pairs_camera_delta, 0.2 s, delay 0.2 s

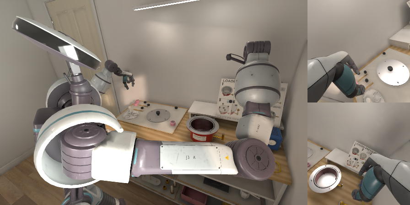R 462 -68 832, -4 88 47, 52 -38 76, 34, tips 21 20 153, 22 96 154, 8 54 93. L -213 -147 1362, 16 86 48, -61 47 -64, 26, tips 21 -26 153, 22 -90 155, 9 -54 93. Base. Camera 1640, -10 -88 -46

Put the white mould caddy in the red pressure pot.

R: position x=+16 y=+47 z=+23 rotation rx=-5.6 ry=-3.1 rz=-16.3 grip=-1 thumb thumb_x=+0 thumb_y=+1 thumb_z=+0 index index_x=+0 index_y=+0 index_z=+0 middle middle_x=+0 middle_y=-1 middle_z=+0 | L: position x=-18 y=+68 z=+34 rotation rx=+9.7 ry=+2.3 rz=+14.6 grip=+1 thumb thumb_x=+0 thumb_y=+0 thumb_z=+0 index index_x=+0 index_y=+0 index_z=+0 middle middle_x=+0 middle_y=+0 middle_z=+1 | base forward=+0 left=+0 turn_left=+0.0
